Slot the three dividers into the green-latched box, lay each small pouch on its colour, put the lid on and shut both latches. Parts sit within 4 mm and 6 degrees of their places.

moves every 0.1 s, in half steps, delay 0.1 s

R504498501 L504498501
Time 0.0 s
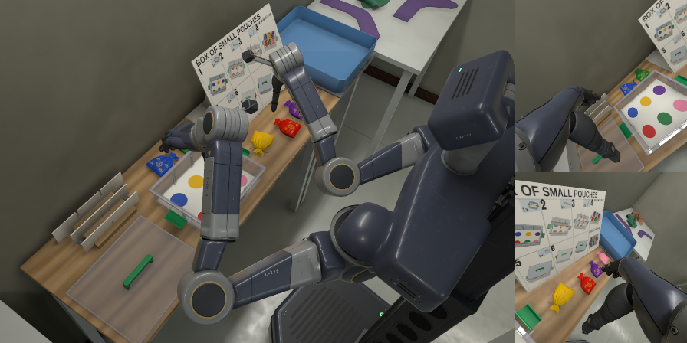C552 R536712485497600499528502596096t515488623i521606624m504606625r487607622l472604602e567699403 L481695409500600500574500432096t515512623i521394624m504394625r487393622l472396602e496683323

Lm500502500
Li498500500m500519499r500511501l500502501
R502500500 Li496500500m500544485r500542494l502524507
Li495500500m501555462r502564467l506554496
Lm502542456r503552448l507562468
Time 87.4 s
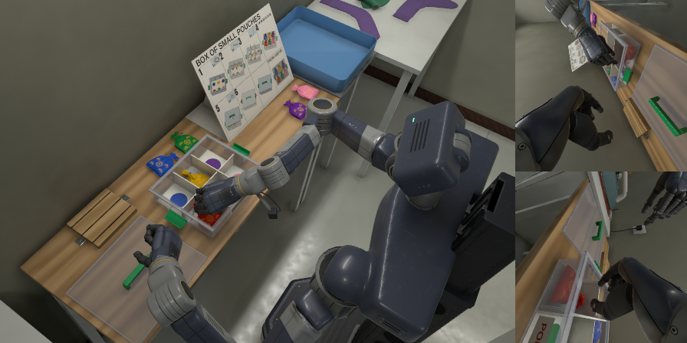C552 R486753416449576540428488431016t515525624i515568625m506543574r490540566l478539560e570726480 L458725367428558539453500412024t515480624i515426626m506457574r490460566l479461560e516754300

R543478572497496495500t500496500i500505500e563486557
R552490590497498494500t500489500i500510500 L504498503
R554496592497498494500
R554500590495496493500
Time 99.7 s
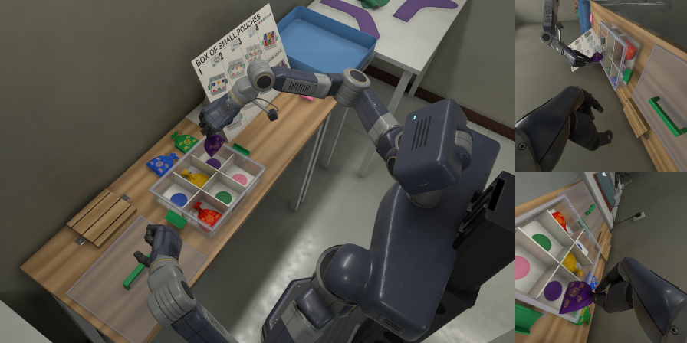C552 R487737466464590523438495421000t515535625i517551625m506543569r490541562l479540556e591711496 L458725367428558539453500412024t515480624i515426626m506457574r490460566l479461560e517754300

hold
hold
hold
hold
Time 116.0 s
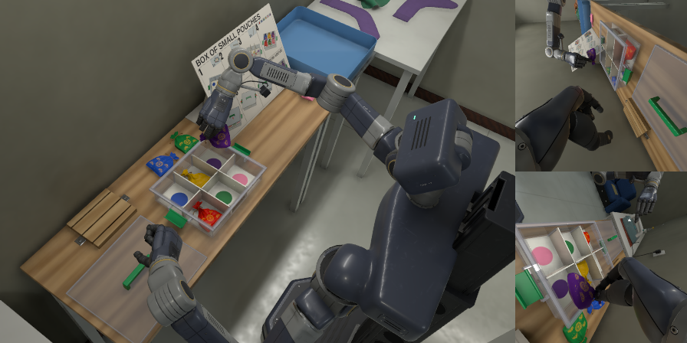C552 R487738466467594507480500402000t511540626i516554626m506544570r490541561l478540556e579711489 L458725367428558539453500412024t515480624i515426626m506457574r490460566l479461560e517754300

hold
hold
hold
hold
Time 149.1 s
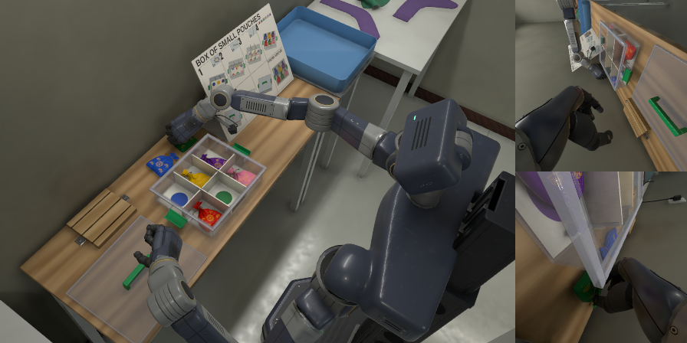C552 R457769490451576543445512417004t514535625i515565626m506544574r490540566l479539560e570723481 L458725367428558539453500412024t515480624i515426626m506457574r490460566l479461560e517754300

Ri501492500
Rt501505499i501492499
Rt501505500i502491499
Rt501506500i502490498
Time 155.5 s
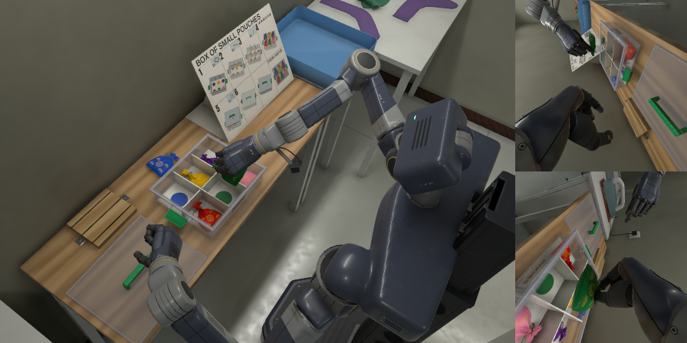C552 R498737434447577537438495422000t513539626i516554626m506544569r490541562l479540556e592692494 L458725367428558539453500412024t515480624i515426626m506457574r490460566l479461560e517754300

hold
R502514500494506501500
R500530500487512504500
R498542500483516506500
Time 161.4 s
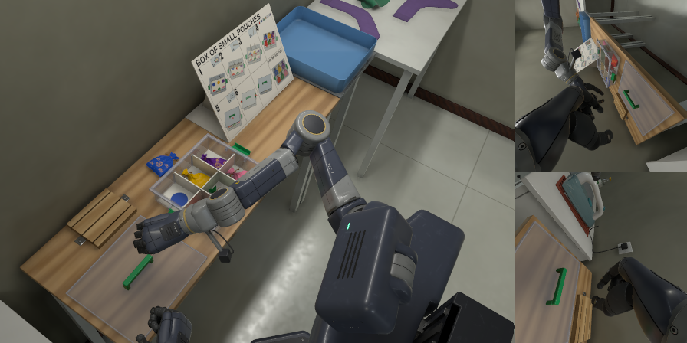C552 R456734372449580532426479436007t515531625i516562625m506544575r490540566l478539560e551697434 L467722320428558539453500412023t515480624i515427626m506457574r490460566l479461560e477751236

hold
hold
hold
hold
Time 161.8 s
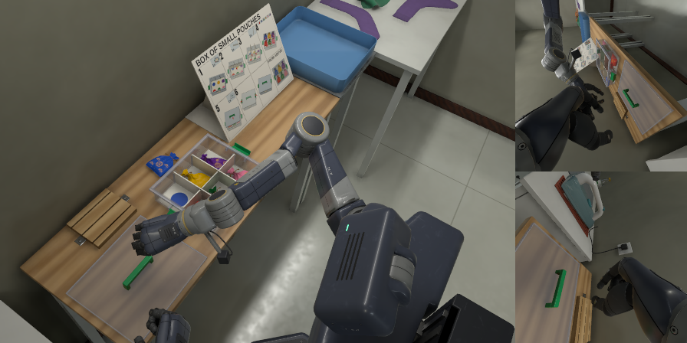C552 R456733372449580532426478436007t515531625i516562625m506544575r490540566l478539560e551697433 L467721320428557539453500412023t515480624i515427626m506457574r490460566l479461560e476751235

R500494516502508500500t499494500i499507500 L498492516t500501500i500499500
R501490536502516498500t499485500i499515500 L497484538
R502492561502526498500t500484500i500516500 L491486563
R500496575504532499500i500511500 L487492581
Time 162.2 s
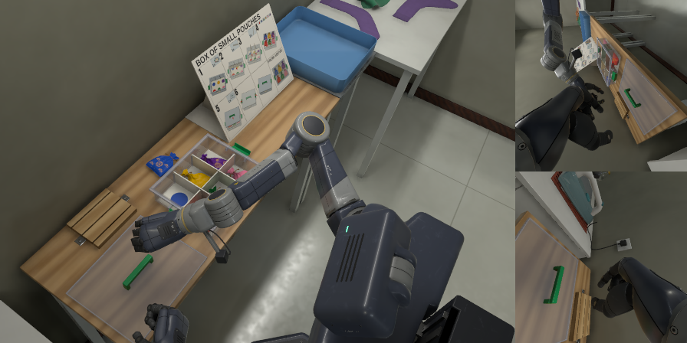C552 R455733375451580536422479440015t515526625i515568625m506544575r490540566l478539560e551696433 L466720323428558539453500412024t515480624i515426626m506457574r490460566l479461560e472747237

R497500582505534497500e512484502 L485498591
R499504583505536495500 L485502595
R498506585505538497500 L485506597
R499506583505536497500 L483508595
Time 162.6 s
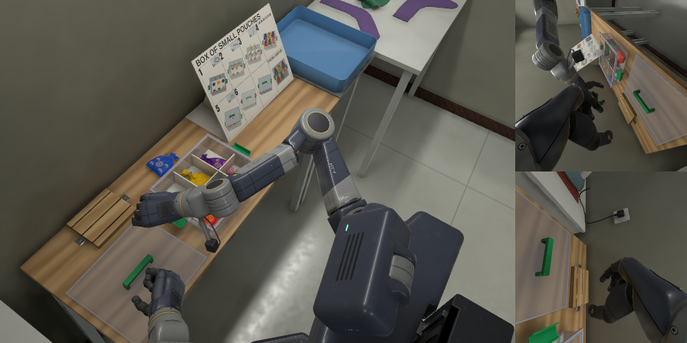C552 R455733393464580549409483461032t515515625i515579625m506544575r490540566l478539560e554693433 L462719342428558538453500412024t515480624i515426626m506457574r490460566l479461560e459738250

R496510584505536495500e496494497 L484512591502502502500
R496512584505536495500e493494495 L487516581
R497512582503536496500e491498495 L492518559
R497512580503536496500 L495518536
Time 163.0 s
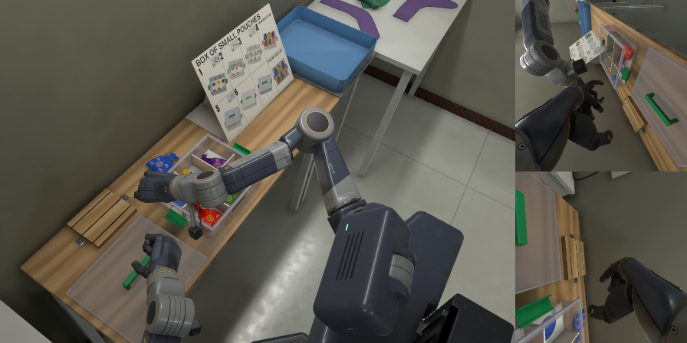C552 R455735412482579558402487487032t515514625i515579625m506544575r490540566l478539560e553692433 L458722362428558539452500412024t515480624i515426626m506457574r490460566l479461560e453735264

R497514580503536494500 L498510516
R497518582503534494500
R497522582503534494500e475510491
R497524582503536494500e471512488
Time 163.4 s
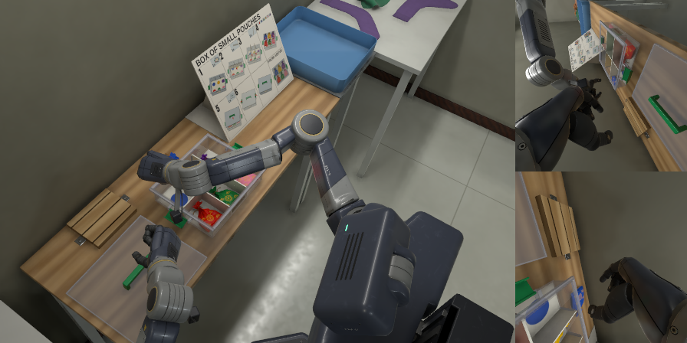C552 R455739431502579562401491514032t515514625i515579625m506544575r490540566l478539560e550694432 L457725367428557539452500412024t515480624i515426626m506457574r490460566l479461560e453737268

R497526582501536496500e467518487
R495532580501536496500e464524485
R496538576501536494500
R496544572501534494500
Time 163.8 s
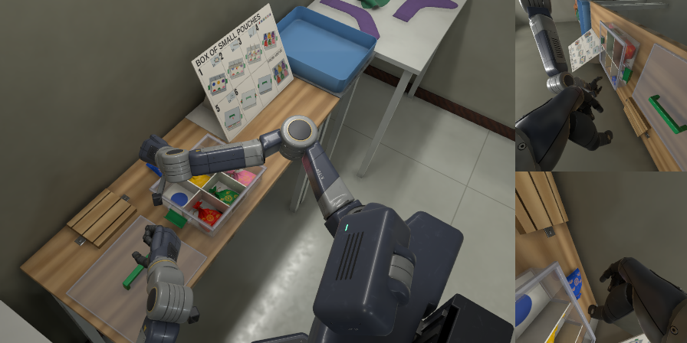C552 R454745449522578559409495540032t515514625i515579625m506544575r490540566l478539560e543697429 L457725367428557539452500412024t515480624i515426626m506457574r490460566l479461560e453737268

R497550564501534496500
R497556552501532496500
R500550532501524496500
R500536514500516498500
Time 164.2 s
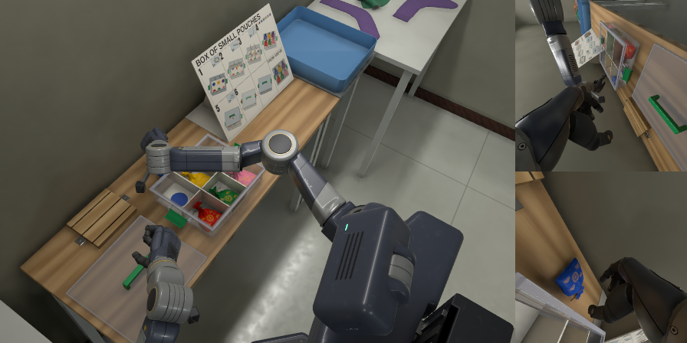C552 R454756463540577550422499563032t515514625i515579625m506544575r490540566l478539560e533706423 L457725367428557539452500412024t515480624i515426626m506457574r490460566l479461560e453737268

R502518502
R502506498
hold
hold
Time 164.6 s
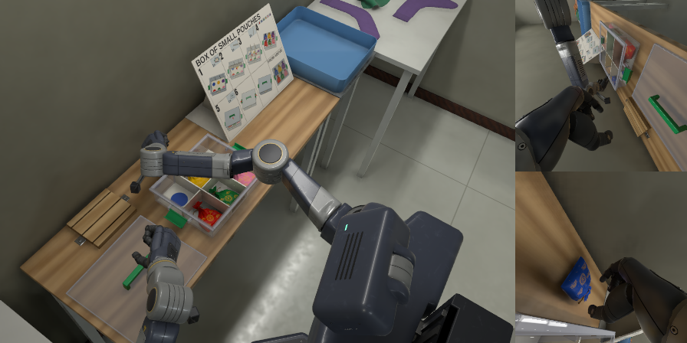C552 R454761465544577547427500568032t515514625i515579625m506544575r490540566l478539560e529710420 L457725367428557539452500412024t515480624i515426626m506457574r490460566l479461560e453737268

L502500500
hold
R500498498
hold
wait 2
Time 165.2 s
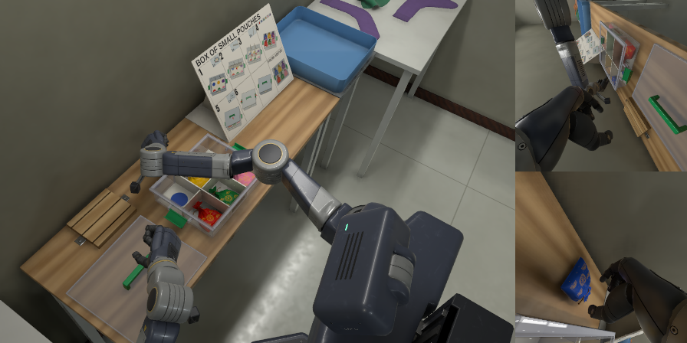C552 R454761465544577547427500568032t515514625i515579625m506544575r490540566l478539560e529710420 L457725367428557539452500412024t515480624i515426626m506457574r490460566l479461560e453737268

R504512501
R506524501
R508526499
R506524499e498506500
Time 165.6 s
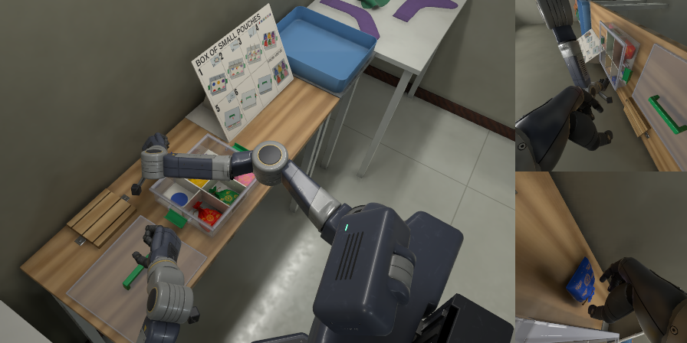C552 R454765465544577547427500568032t515514625i515579625m506544575r490540566l478539560e529711420 L457725367428557539452500412024t515480624i515426626m506457574r490460566l479461560e453737268

R504522501
R502518498
R502510498
hold
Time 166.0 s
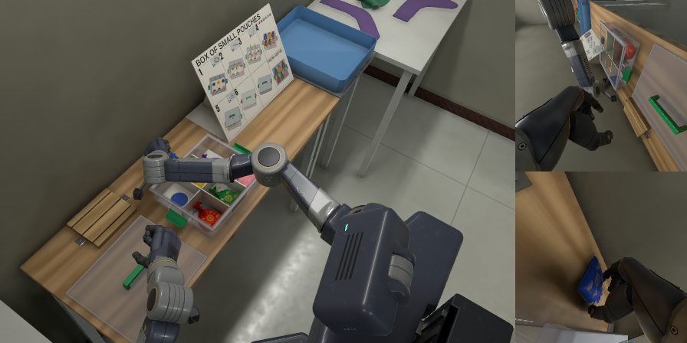C552 R455770465544577547427500568032t515514625i515579625m506544575r490540566l478539560e529713420 L457725367428557539452500412024t515480624i515426626m506457574r490460566l479461560e453737268

hold
Rt500507500i500495500
hold
Ri500495500
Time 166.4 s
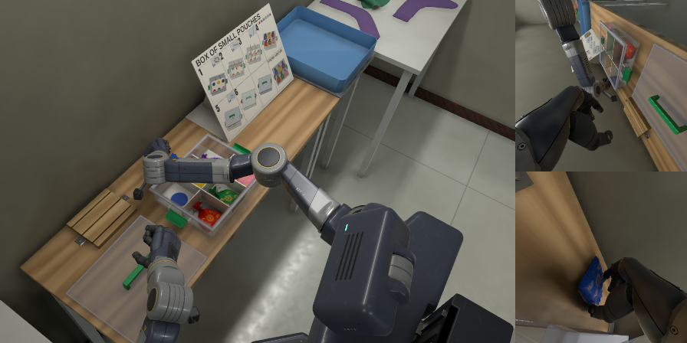C552 R455770465544577547427500568028t515517625i515577625m506544575r490540566l478539560e529713420 L457725367428557539452500412024t515480624i515426626m506457574r490460566l479461560e453737268

Rt500505500i500495500
Rt500505500i500495500
Rt500505500i500495500
Rt500506500i500495500
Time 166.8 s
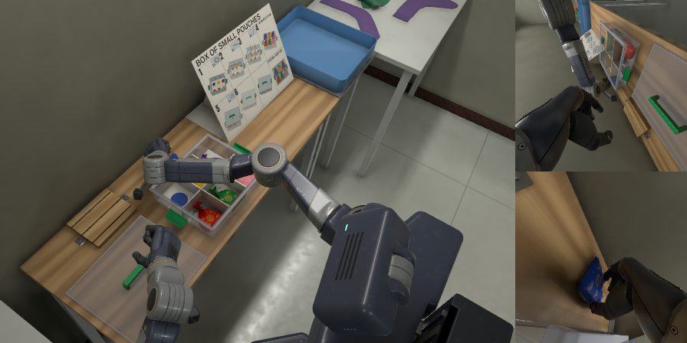C552 R455770465544577547427500568021t515522625i515573625m506544574r490540566l478539560e529713420 L457725367428557539452500412024t515480624i515426626m506457574r490460566l479461560e453737268

Rt500506500i500494500
Rt500506500i500494500
Rt500507499i500494499
Rt500507499i500493499
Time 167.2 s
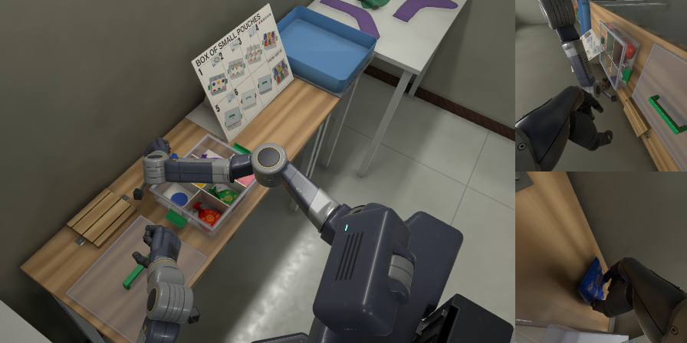C552 R455770465544577547427500568014t515527625i515569626m506544574r490540566l478539560e529713420 L457725367428557539452500412024t515480624i515426626m506457574r490460566l479461560e453737268

Rt500507499
Ri501495500
Rt500505500i500495500
Rt500505500
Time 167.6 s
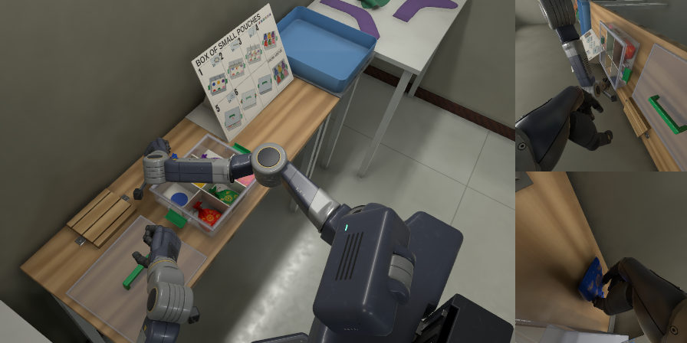C552 R455770465544577547427500568006t515533625i515565626m506544574r490540566l478539560e529713420 L457725367428557539452500412024t515480624i515426626m506457574r490460566l479461560e453737268

Rt501505500i501494500
Rt501507500i501493500
Rt500507499i501492499
Rt500508499i501491499
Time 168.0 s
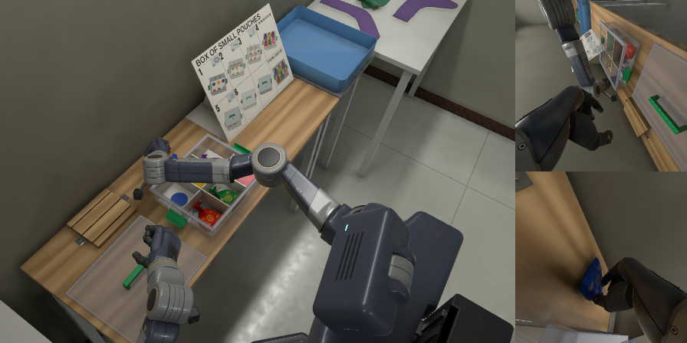C552 R455770465544577547427500568001t515536625i515561627m506544574r490540566l478539560e529713420 L457725367428557539452500412024t515480624i515426626m506457574r490460566l479461560e453737268

Rt500509499i501491499
Ri501496499
Rt501505498i501493498
Rt501507497i501490497m500500498r500500498l501500499
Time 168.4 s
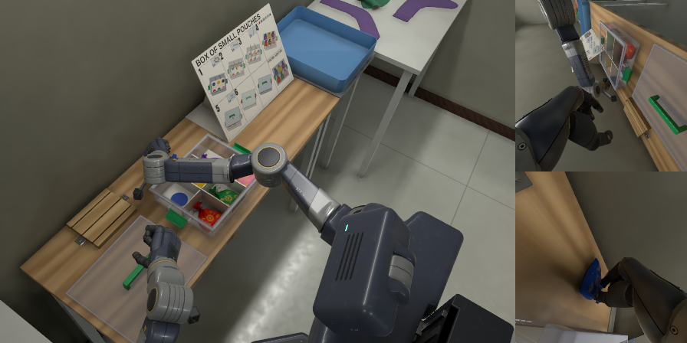C552 R455769465544577547427500568000t514540626i516559627m506544574r490540566l478539560e529713420 L457725367428557539452500412024t515480624i515426626m506457574r490460566l479461560e453737268

Rm500500497r500500497l501500497
Ri502490498m500500497
Rm500500497r500501498
R502502498r500501498l500501499
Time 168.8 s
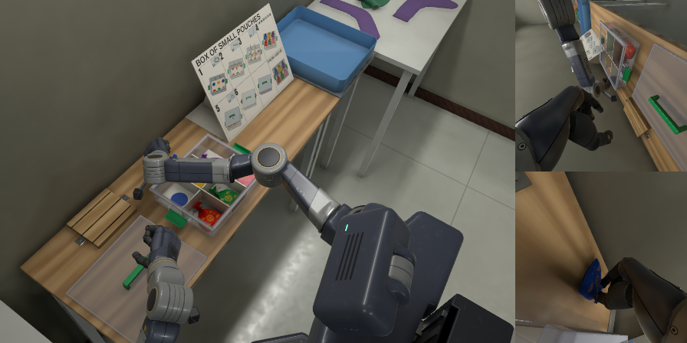C552 R455769465544577547427500568000t514540625i516557627m506544571r490540563l479539557e529713420 L457725367428557539452500412024t515480624i515426626m506457574r490460566l479461560e453737268

Rm500500498
hold
hold
hold
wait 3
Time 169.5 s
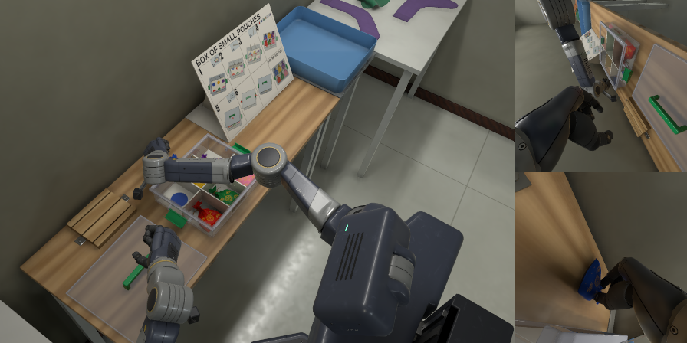C552 R455769465544577547427500568000t514539625i516556627m506544569r490541562l479540556e529713420 L457725367428557539452500412024t515480624i515426626m506457574r490460566l479461560e453737268

hold
hold
hold
hold
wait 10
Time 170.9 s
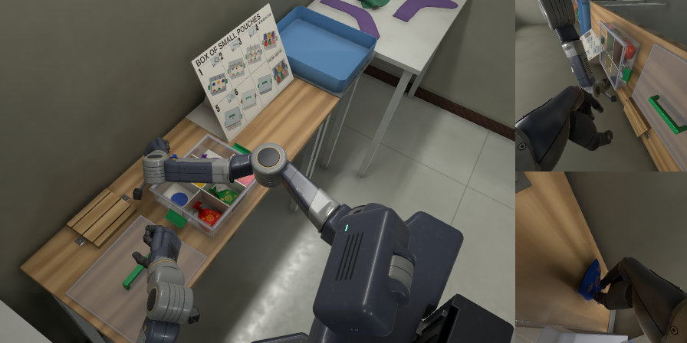C552 R455769465544577547427500568000t514540625i516556627m506544569r490541562l479540556e529713420 L457725367428557539452500412024t515480624i515426626m506457574r490460566l479461560e453737268

hold
R504500499
R504492499
R502482500
R502472500
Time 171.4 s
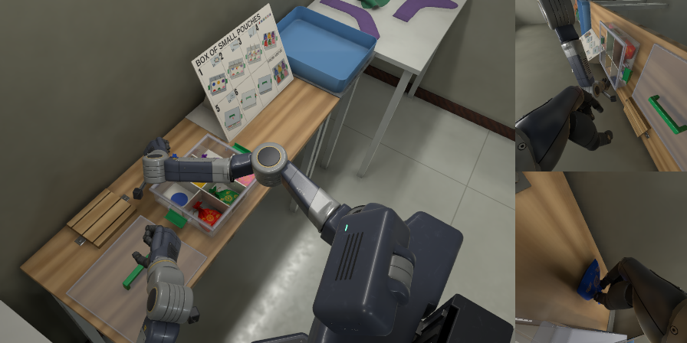C552 R455768465544577547427500568000t514540625i517556627m506544569r490541562l479540556e529713420 L457725367428557539452500412024t515480624i515426626m506457574r490460566l479461560e453737268

R500462498
R501452496
R499442496
R499434496
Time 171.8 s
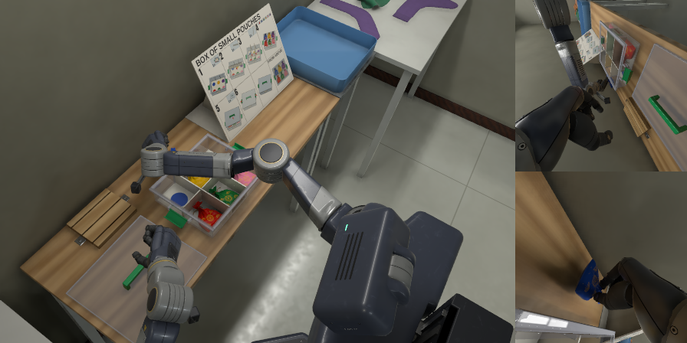C552 R454760465544577547427500568000t514539625i517555627m506544569r490541562l479540556e530709420 L457725367428557539452500412024t515480624i515426626m506457574r490460566l479461560e453737268

R501430496500498500500
R503432494500486500500e519460511
R507438493500472500500
R509450491500466500500
